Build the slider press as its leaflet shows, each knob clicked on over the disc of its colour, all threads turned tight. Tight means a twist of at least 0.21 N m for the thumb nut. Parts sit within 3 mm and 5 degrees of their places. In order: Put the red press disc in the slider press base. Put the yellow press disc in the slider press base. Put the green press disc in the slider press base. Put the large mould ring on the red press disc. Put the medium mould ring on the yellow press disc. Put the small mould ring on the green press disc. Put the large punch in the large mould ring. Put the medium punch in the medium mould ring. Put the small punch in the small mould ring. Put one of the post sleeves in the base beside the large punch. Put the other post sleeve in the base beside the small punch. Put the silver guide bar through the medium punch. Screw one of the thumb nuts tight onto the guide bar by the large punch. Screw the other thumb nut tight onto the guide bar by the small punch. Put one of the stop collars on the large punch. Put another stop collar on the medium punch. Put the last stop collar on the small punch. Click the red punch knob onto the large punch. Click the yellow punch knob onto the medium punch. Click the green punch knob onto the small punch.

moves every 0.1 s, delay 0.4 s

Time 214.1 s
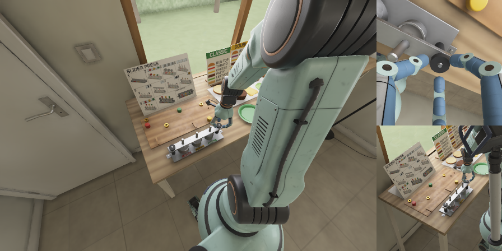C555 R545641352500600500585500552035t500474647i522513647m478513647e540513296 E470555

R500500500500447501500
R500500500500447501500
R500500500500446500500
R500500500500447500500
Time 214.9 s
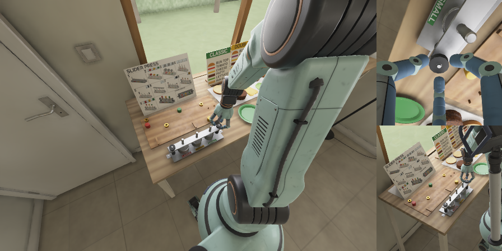C555 R545641352500600500443500582035t500474647i522513647m478513647e540513296 E470555

R500500500500447500500
R500501500500447500500
R500502500500447500500
R500502500500447500500
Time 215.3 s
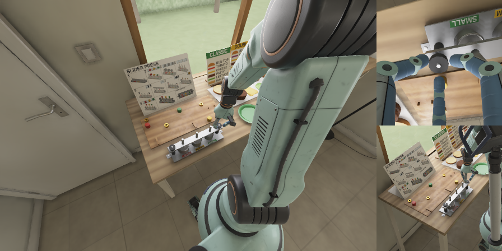C555 R545641352500600500401500516035t500474647i522513647m478513647e540513296 E470555

R500502500500447500500
R500503500500459500500
R500505500500480500500
R500505500
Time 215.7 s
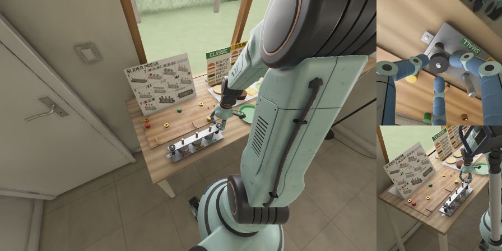C555 R545642352500600500421500439035t500474647i522513647m478513647e540513296 E470555

hold
hold
hold
Rt500505500i496498500m504498500
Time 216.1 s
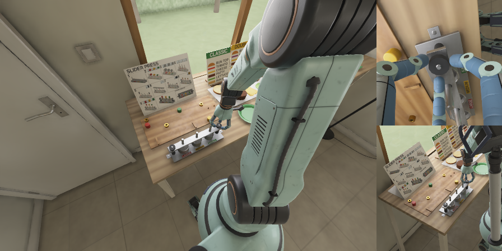C555 R545643352500600500467500406035t500474647i522513647m478513647e540514297 E470555

hold
Rt500506500i496497500m504498500
Rt500500499i500499500m504497500
Rm504497500
Rt500507498i494496498m505497498
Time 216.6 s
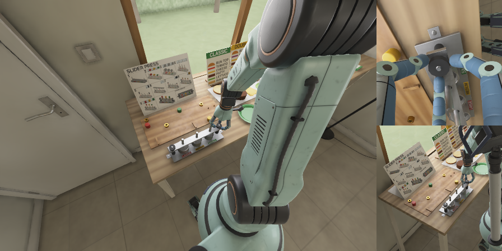C555 R545644352500600500467500406033t500476647i521513647m478512647e540514298 E470555

Rt500516494i483490492m514492492
Rt500519492i478488488m519489488
R500500500500511500500
R500500500500531500500
R500500500500545500500
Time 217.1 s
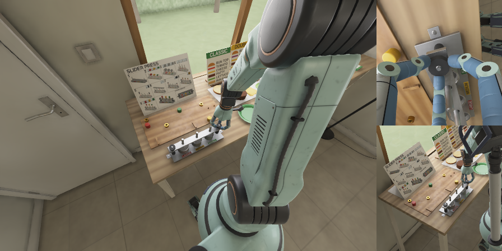C555 R545644352500600500467500406027t500477647i520511647m483510647e540514298 E470555

R500500499500550500500
R500500499500551500500t500519491i478486486m520487487
R500500499500550500500t500521489i476485484m523485484
R500500499500550500500t500524488i473484482m525484482
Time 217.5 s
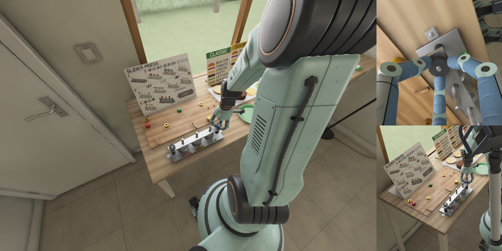C555 R545644352500600500447500415024t500479647i518511646m484510646e540514298 E470555

R500499499500549500500
R500499499500549500500t500523488
R500499499500549500500i474483483
R499499499500549500500
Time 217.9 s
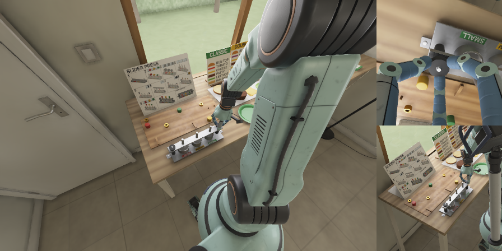C555 R545644352500600501401500484024t500480646i518511646m484510646e540514298 E470555

R499499499500550500500
R500499499500550500500
R499499499500550500500
R499499499500551500500
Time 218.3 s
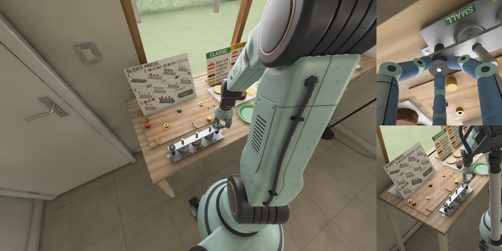C555 R545644352500600501417500556024t500480646i517511646m484510646e540514297 E470555

R499499499500549500500m524482482
R499499499500550500500
R499499499500550500500
R499499499501550500500
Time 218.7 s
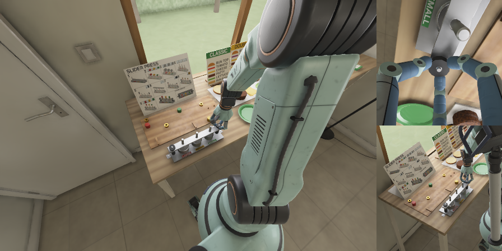C555 R545644352500600500478500598024t500480646i517511646m484511646e540514298 E470555

R499499499501550500500
R499499499500550500500
R498499500500550500500
R498499500500550500500i472485482m521479483
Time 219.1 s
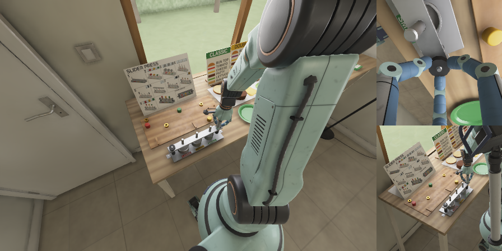C555 R545644352500600500551500586024t500480646i518511646m484511646e540514298 E470555

R499499500500550500500i471488482m520476483
R499499501500550499500i470490482m518474483
R499499501500551499500i468492482m516473483
R499499501501539500500
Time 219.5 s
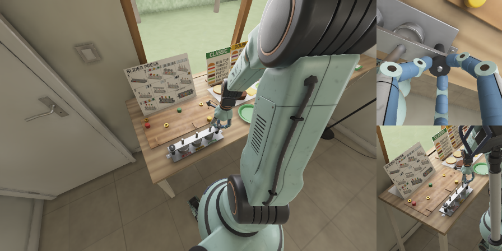C555 R545644352500600500596500527024t500481646i520507646m487514645e540514298 E470555

R500499501501519500500t501522488i466495482m513470483
Rt501522488i466497482m512468483
Rt501523488i465498482m511467483
Rt501523488i465499482m511466482
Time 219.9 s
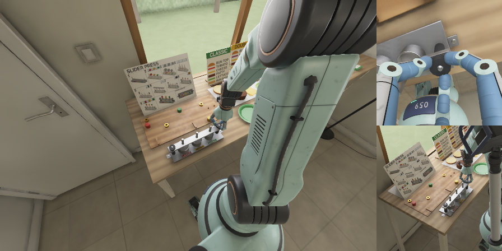C555 R545644351500600500593500463024t500480646i522504646m490516645e540514298 E470555

Rt501512495i481498492m508482492
Rt500499500i500499500m501500500
Rt500498500i502501500m498501500
Rt500496500i503502500m496502500
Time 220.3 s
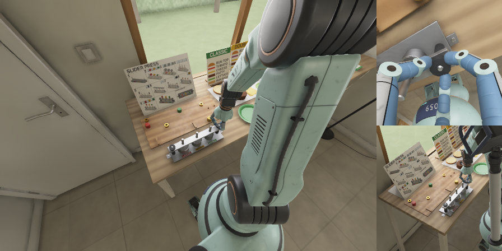C555 R545644351500600500586501449024t500480646i522504646m491516645e540514298 E470555

Rt500495500i504506500m491501500
Rt500495499i501507500m490501500
Rt500497500i499506500m490496501
Rt500499500i498504500m494495501
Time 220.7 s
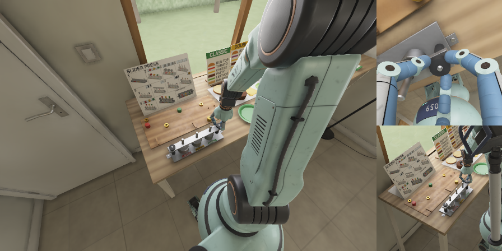C555 R545644352500600501586501449030t500477647i524504646m489519645e540514298 E470555

hold
Ri499502500
hold
hold
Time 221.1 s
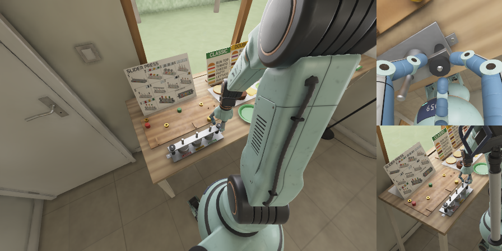C555 R545644352500600500585500448039t500472646i525511646m479517646e540514298 E470555

R500496500
R500489500m499499500
R498480501500499500500
R494472501500496500500
R485471503500487500500
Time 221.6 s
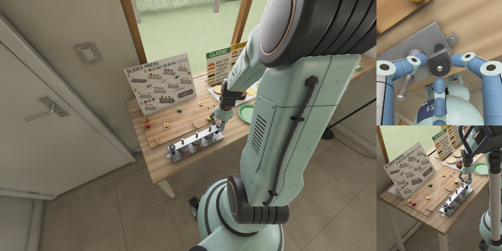C555 R545644352500600500585500448039t500472647i523514646m477514646e540514298 E470555

R472477506499476500500
R462487508499468500500
R458497509500465500500
R456503509500464500500
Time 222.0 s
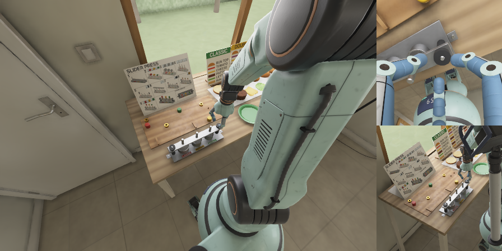C555 R543636352500600501587501450039t500472647i523514646m476513646e540511291 E470555

R456504509500463501500
R456504510500463501500
R456505510500463501500
R456505509500463501500
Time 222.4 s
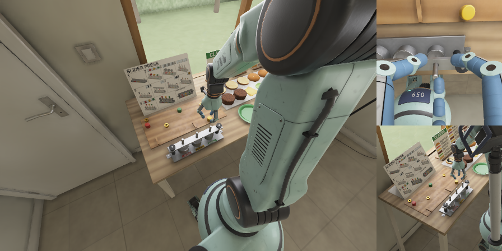C555 R528629355500600500600500492039t500472647i523514646m476513646e537511289 E470555

R457504508500464501500
R456504509500463501500
R457505509500464501500
R457505509500464500500
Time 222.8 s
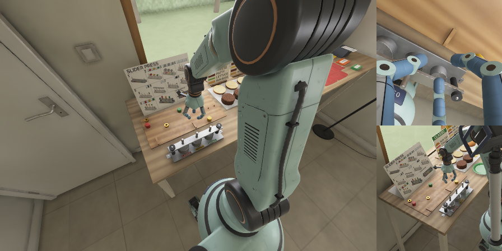C555 R506631360501600500584499554039t500472647i523514646m476513646e530514295 E470555

R456504509500463500500
R456504509500463501500
R456504509500463501500
R457504509500463501500
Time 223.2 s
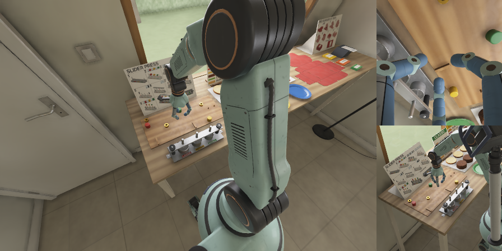C555 R490633363500600500549500587039t500472647i523514646m476513646e522519301 E470555

R457505509500464501500
R456505509500464500500
R457504509500463500500
R457506508500463501500
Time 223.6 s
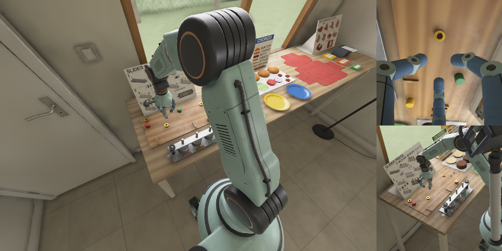C555 R468635367500600500487500599039t500472647i523514646m476513646e512526307 E470555

R457508508500464501500
R462515508500468500500
R471524506500475500500
R482527504500484501500
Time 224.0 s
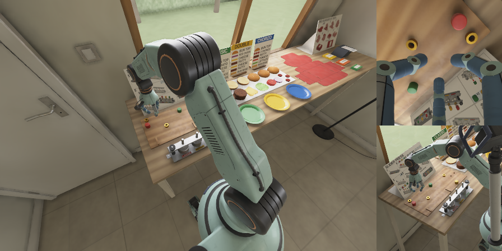C555 R448637371500600500436500577039t500472647i523514646m476513646e501536312 E470555

R492521502
R498512500
R500505500500500500500
hold
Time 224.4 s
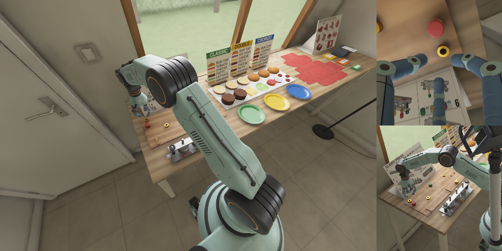C555 R434643374501600500411501545039t500472647i523514646m476513646e491550317 E470555

hold
R501505500
R500512500
R500520500
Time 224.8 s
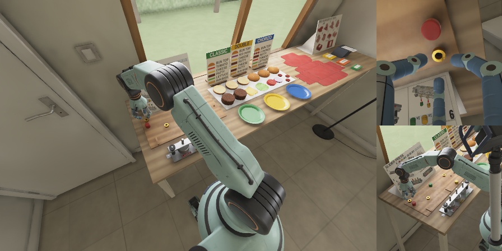C555 R432650375500600500408500540039t500472647i523514646m476513646e489554318 E470555

R500523501
R500519501
R500513500
R500506500
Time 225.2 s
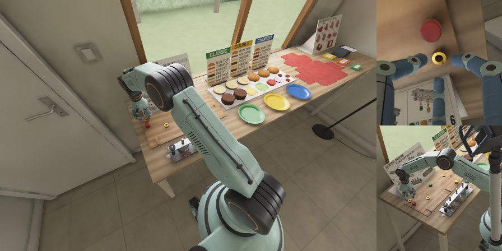C555 R432652375500600500408500540039t500472647i523514646m476513646e488555319 E470555

hold
hold
hold
Rt500505500i496498500m504498500
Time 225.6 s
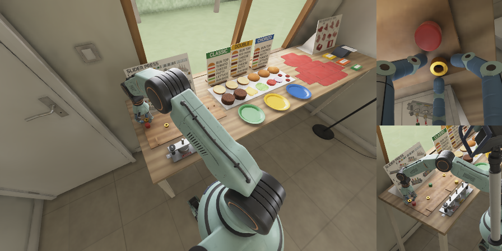C555 R432661375500600500408500540039t500472647i523514646m476513646e487560320 E470555

hold
Rt500505500i496498500
Rt500505500i496497500m504498500
Rt500505500m504498500
Rt500505500i496497500
Rt500505500i496498500m504498500
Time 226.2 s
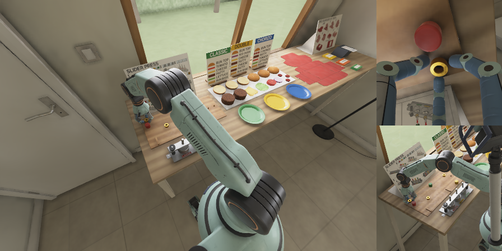C555 R432661375500600500408500540033t500476647i521513646m478512646e487560320 E470555

Rt500500499i498499500m500501500
Rt500503498i496498498m504498498
Rt500506497i492495496m508495496
Rt500509496i489493494m511493494
hold
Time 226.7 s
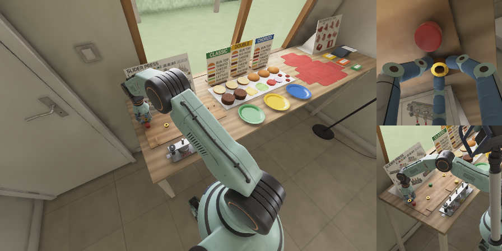C555 R432661375500600500408500540022t500482647i517510647m482510647e487560320 E470555

R500497500t500508497
R500490500m509495496
R503481497500499500500
R507472494
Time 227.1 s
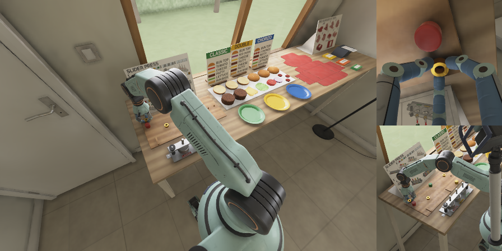C555 R432661375500600500408500540020t500483646i516509646m483509646e487560320 E470555

R515469488500497500500
R525473480500495500500
R532478474500495500500
R536483471500494500500
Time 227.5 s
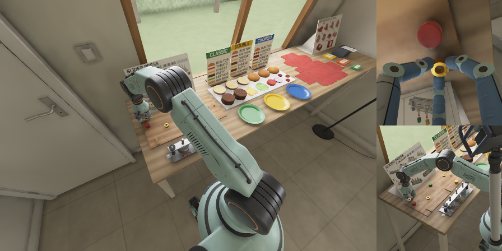C555 R432658375500600500408500540020t500483646i516509646m484509646e488557319 E470555

R538485470500493500500
R538486469499493499500
R538486470499494499500
R538486470499494499500
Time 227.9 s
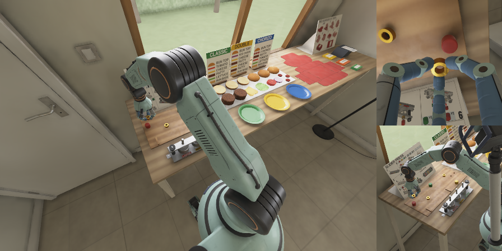C555 R443645366500600500406499534020t500483646i516509646m484509646e496540312 E470555

R538486469499494499500
R538486469499493499500
R538486470500493499500
R538487470500494500500
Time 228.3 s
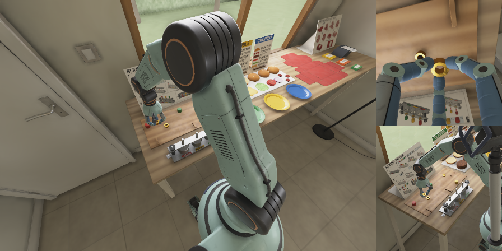C555 R459639353499600501403499524020t500483646i516509646m484509646e508525302 E470555

R536487471499494500500
R534487473499494499500
R527490478499495499500
R518493485499497499500
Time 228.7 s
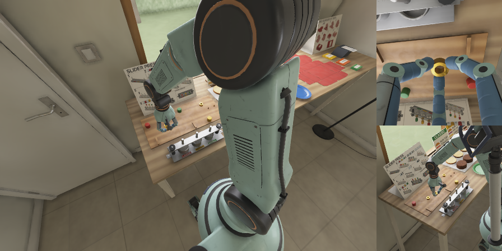C555 R476633339500600501401499514020t500483646i516509646m484509646e521514290 E470555

R510496492
hold
hold
hold
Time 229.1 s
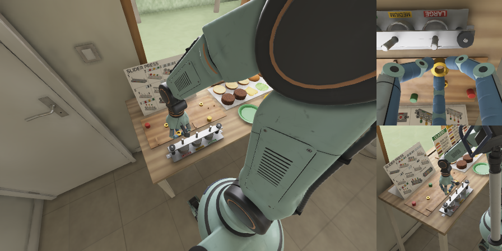C555 R491628327499600501400499505020t500483646i516509646m484509646e533508277 E470555

hold
R501505500
R501511499499499500500
R501514500
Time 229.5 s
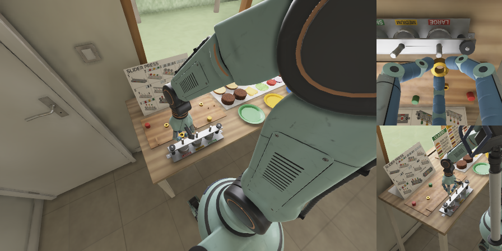C555 R494627325500600500400500505020t500483646i516509646m484509646e535507275 E470555

R501514500499500499500
R501511500
R500509500
R500511500
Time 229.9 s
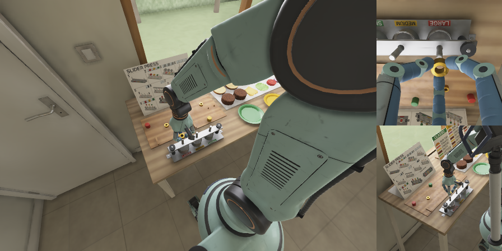C555 R494629325500600499400500504020t500483646i516509646m484509646e533508276 E470555

R500515500m509496496
R500518500
R500519500
R500516499
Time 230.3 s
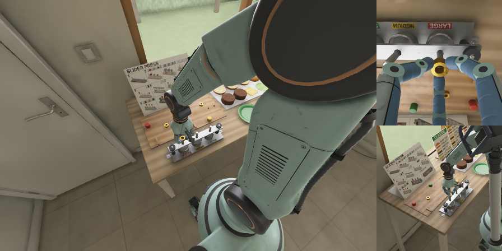C555 R494634325501600498400501504020t500483646i516509646m484509646e531509280 E470555

R500511499500500501500
R500505500
hold
hold
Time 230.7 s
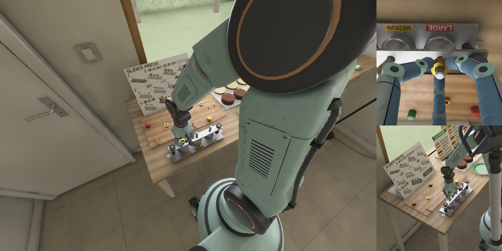C555 R494642325501600498400501504020t500483646i516509646m484509646e527511285 E470555

Rt500505497i491495495m507497497
Rt500502499i497498499m502499499
Rt500499500i501501500m499501500
Rt500497500i503502500m497502500
Rt500495500i504502500m496502500
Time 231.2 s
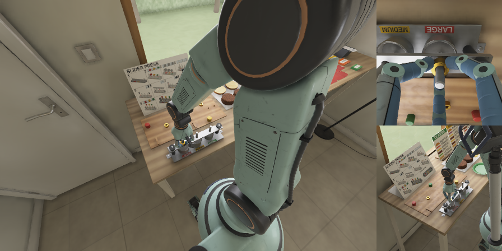C555 R494645325500600498400500504020t500483646i516509646m484510646e525512287 E470555

hold
Rt500496500m499501500
Ri501501500m499500500
Ri501501500
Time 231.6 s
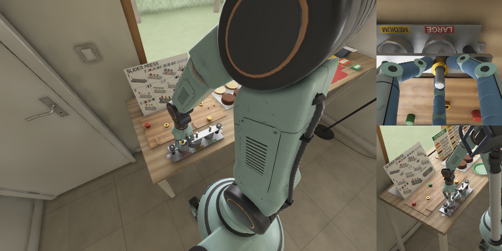C555 R494645325500600498400500504025t500481646i518510646m482511646e525512287 E470555

Rm499500501
R500498500
R500493500
R500486500
R498476503
R495469508
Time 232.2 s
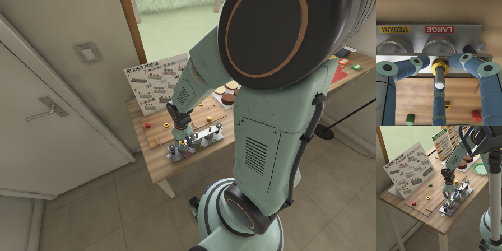C555 R494645325500600498400500504032t500476646i521512647m479512646e525512287 E470555

R487475518
R479486529
R473499537
R471507541501500500500
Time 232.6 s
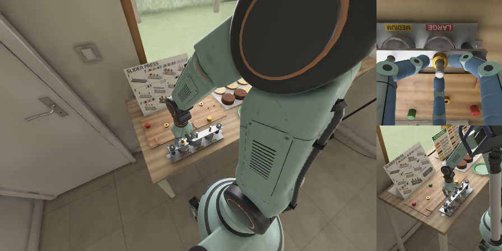C555 R494640325500600498400500504033t500476646i521512647m478512647e529510283 E470555

R470511542
R471512540
R472514540
R474517537502500501500
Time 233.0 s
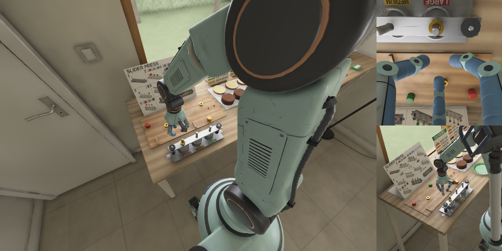C555 R485631337500600498400500504033t500476646i521512647m478512647e525512287 E470555

R479524529
R485529519
R493526510
R498518503
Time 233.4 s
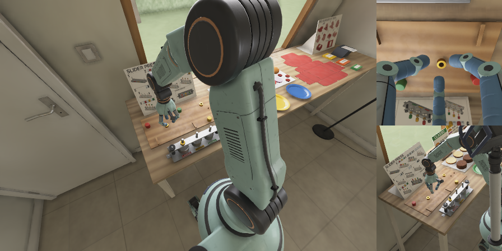C555 R473636355501600498400501504033t500476646i521512647m478512647e514522301 E470555

R500509500
hold
hold
hold
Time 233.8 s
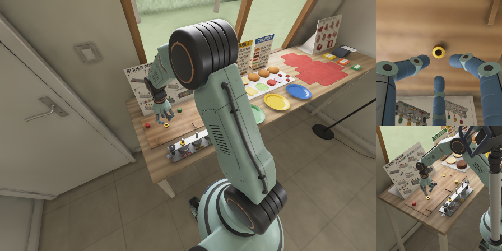C555 R466647364500600499400500504033t500476646i521512647m478512647e507531311 E470555

R500505500t500497501i502501500m498501500
R500512500
R500519500t500498500
R500523500
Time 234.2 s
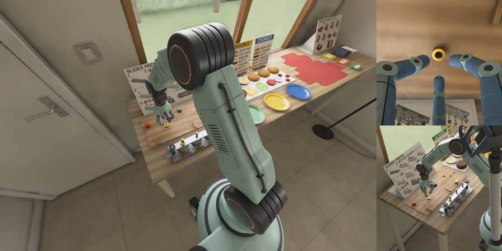C555 R466650364500600500400500504033t500476646i521512647m478512647e507532311 E470555

R500521500
R501513500
R501506499
hold
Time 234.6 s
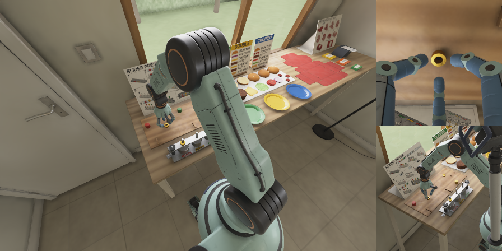C555 R466656365500600500400500504037t500473647i523513647m477513647e505534313 E470555

R499500500
hold
R500500500t500504500i496497500m505497500
hold
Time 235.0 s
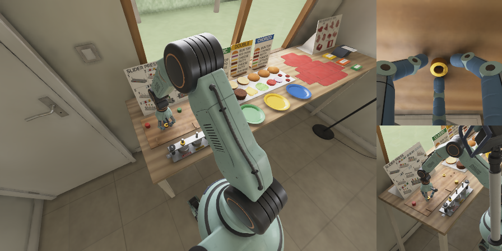C555 R466661364500600500400500504037t500473646i523513647m477513647e504537316 E470555

Rt500504500i495497500m505497500
Rt500504500i495498500m505497500
Rt500504500i495498500m505497500
Rt500504501i495497500m505497500
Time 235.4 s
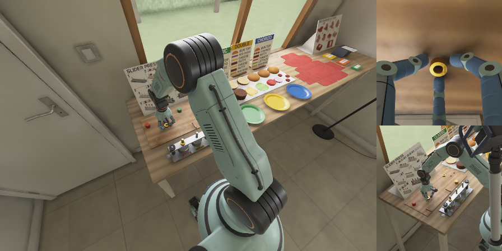C555 R466661364500600500400500504036t500474646i523513647m477513647e504538315 E470555

Rt500499500i498498500m501500499
Rt500503498i496497497m505497497
Rt500507496i492495495m509495495
Rt500507497i493496496
